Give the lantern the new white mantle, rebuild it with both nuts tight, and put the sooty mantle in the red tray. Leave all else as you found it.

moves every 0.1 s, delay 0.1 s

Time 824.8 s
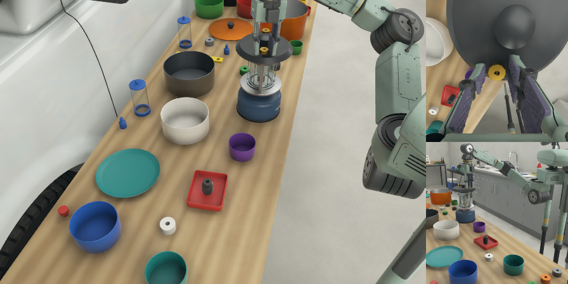C546 R533645486500600500596500529034e611620460

R500500499501441500500e500500500
R500500500501441500500e499499500
R500500500500440500500
R500500500500441500500e501498499
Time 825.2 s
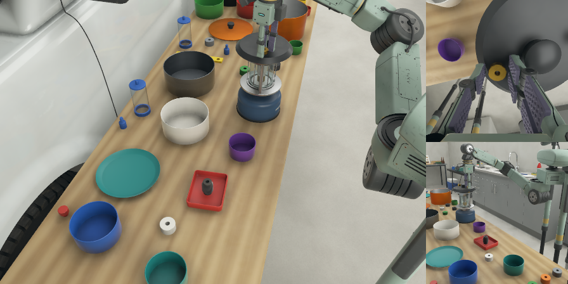C546 R533645486500600501543500590034e611620460

R500500500500440500500
R501500500500440500500e502494497
R500500500500441500500
R500500500500442500500e500498499
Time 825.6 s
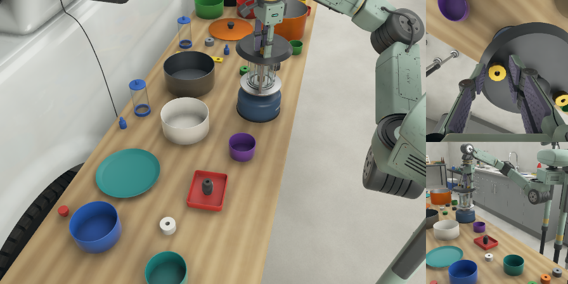C546 R533645486500600500462500592034e611620460

R500500500500440500500e500500500
R501500500500440500500e501501500
R501500500500441500500e500500500
R500500500500440500500e499500500
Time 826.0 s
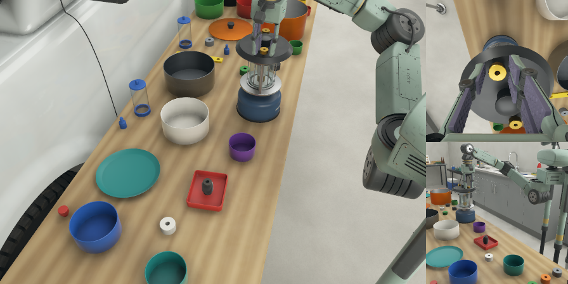C546 R533645486500600500406500533034e612620460

R500500501501441500500e500497499
R500500501501439500500
R500500500500440500500e498505503
R499500500500441500500e499501501
